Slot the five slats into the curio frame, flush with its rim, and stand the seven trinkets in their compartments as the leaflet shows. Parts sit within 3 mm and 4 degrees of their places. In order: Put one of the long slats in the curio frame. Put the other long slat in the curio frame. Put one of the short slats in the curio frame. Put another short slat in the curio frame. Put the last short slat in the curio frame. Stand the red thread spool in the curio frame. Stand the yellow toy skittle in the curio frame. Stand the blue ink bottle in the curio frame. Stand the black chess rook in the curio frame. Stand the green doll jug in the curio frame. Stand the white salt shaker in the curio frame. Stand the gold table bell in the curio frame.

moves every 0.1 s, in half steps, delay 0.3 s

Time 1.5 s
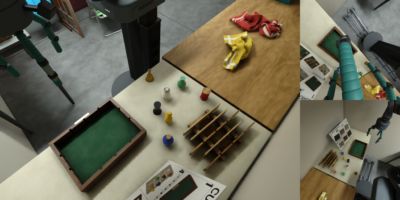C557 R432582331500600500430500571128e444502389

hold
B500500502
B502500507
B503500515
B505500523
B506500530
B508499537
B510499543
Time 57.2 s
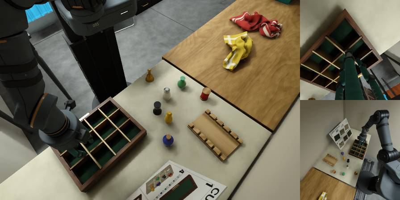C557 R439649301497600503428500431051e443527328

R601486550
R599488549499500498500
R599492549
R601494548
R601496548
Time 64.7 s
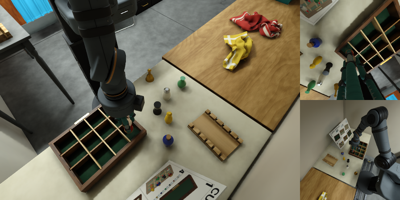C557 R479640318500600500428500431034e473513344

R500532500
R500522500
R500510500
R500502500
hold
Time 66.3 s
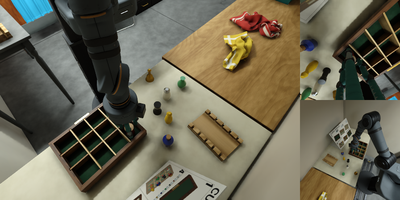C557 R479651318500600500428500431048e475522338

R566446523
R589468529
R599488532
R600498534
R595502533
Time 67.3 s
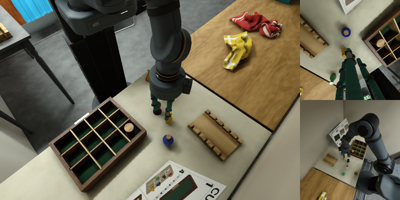C557 R515638330499600500428499431048e496514357

hold
R500502500
hold
hold
hold
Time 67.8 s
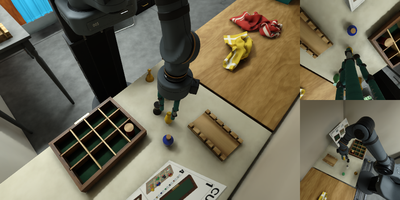C557 R519641332500600500428500430048e501517357

R499512498
R499524496
R499532496
R499532498
R500528500
R500520500
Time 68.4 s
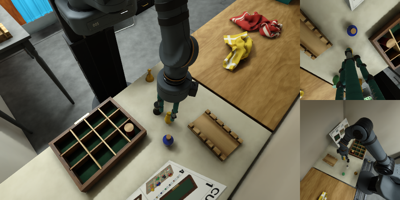C557 R518643331500600500428500431048e501519356

R502510499
R500504500
hold
hold
R500500500500500500460
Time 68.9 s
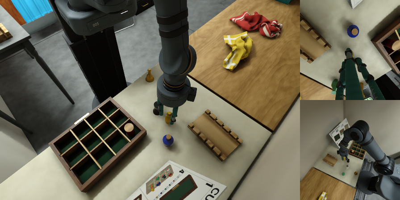C557 R518650331500600500428500431048e503523353

R500500500500500500460
R500500500500500500460
R500500500500500500460
hold
hold
hold
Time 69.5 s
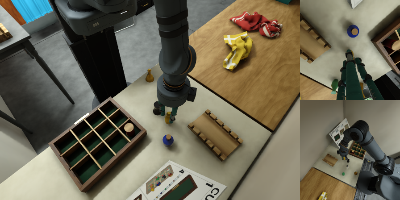C557 R518650331500600500428500431032e503523353

hold
R500496500
R498476501
R494454496
R475434484
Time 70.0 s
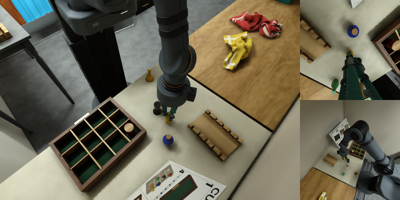C557 R518650331500600500428500431020e503523353

R453426470
R431438457
R415456448
R409474442
R407482438
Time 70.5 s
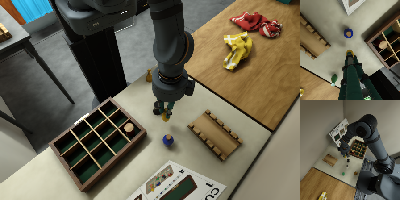C557 R513637328500600499428500430020e496514356

R405490439
R406494441
R406498441
R406500441
R408502440
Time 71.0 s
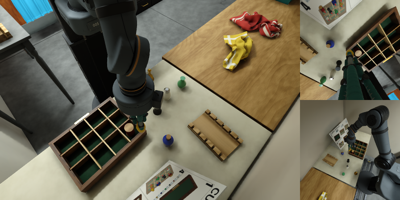C557 R489629312500600500428500430020e477510349

R410504441
R411504443
R414508444
R417512447
R425518451
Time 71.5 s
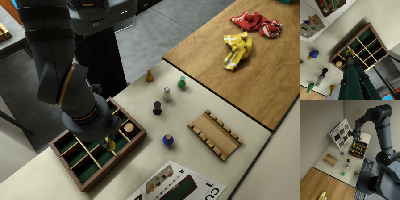C557 R464629296500600500428501430020e459515338

R450526467
R477530485
R496522495
R500510500
hold
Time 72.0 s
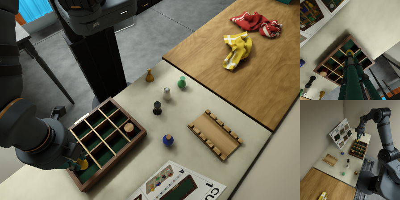C557 R443633283501600501428501431020e445523329

hold
hold
hold
R502518499
R502538499
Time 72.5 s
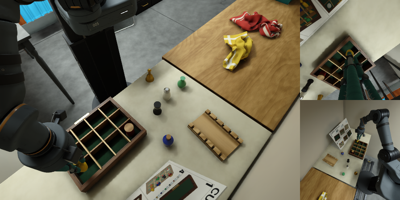C557 R443636283500600500428500430020e445525328

R502546499
R502542499
R500532500
R500522500
R500510500
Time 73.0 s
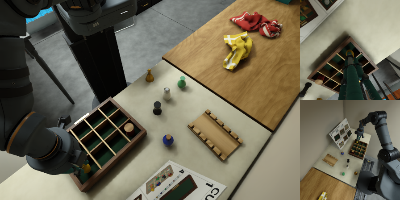C557 R443644283500600500428500431020e445529326

hold
R500502500
hold
R500502500500500500517
hold
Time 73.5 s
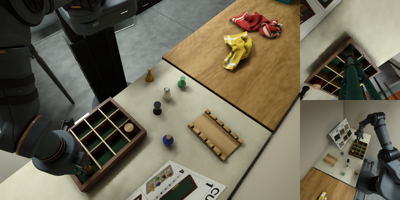C557 R443648283500600500428500431020e445532325

hold
hold
hold
hold
R500496500
R500478500
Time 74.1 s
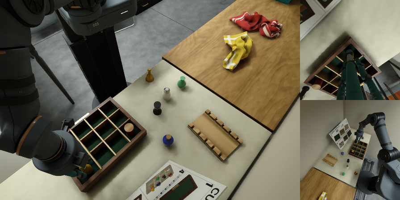C557 R443648283500600500428500431037e445532324

R505460502
R532458512
R566468523
R590482531
R600494534
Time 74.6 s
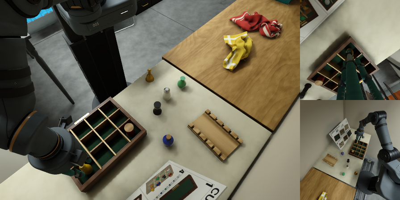C557 R443644283500600499428500431037e445529326

R600498536
R600498536
R600500536502500499500
R600500536
R600500534
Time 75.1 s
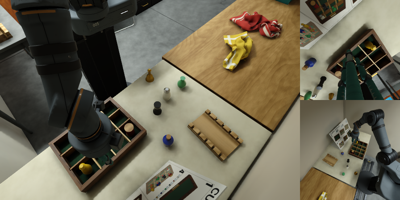C557 R469639292500600499428499431037e461523332

R598502535
R598504535
R593504532
R590508531
R580512528
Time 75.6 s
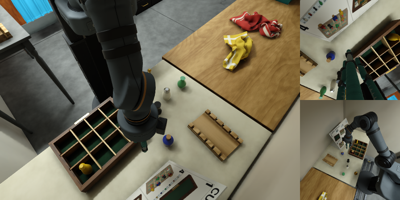C557 R496639301500600500428500431037e480522339

R554518519
R526522508
R507516502
R502508499
R500502500
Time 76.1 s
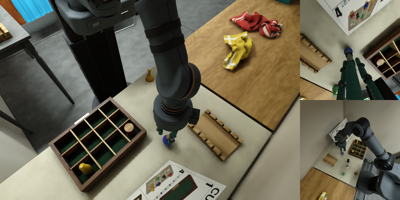C557 R516643308499600500428500431037e495526344

hold
hold
hold
R500518500
R502536499
R502542499
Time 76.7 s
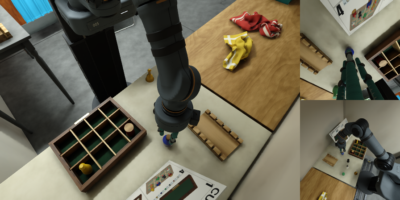C557 R516644309500600500428500431037e496527343

R502536499
R500520500
R500506500
hold
hold
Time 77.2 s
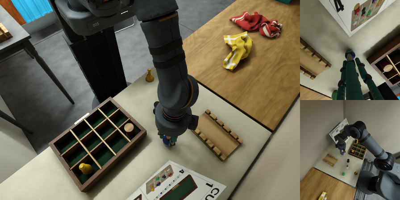C557 R517652308500600500428500431037e497533341

R500500500500500500463
hold
hold
hold
hold
hold
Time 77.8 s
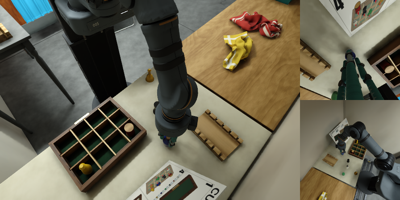C557 R517653308500600500428500431031e497534341

hold
hold
R500490500
R497470499
R484446497
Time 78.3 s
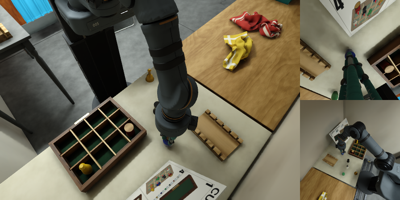C557 R517653308500600500428500431019e497534341

R461430493
R435434485
R414454480e445466501
R403472478e440476494
R401484479e435482485
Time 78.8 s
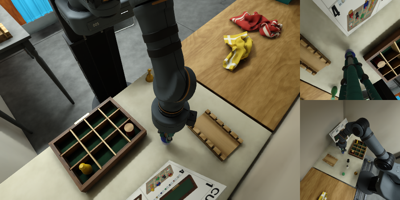C557 R513643308500600499428500430018e493525343

R396492478
R396498478
R400500477
R401502479
R403504480
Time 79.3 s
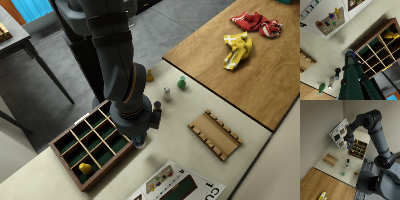C557 R490635302500600500428500431018e476518341

R410506480
R431512485
R463520492
R489520498
R499512498
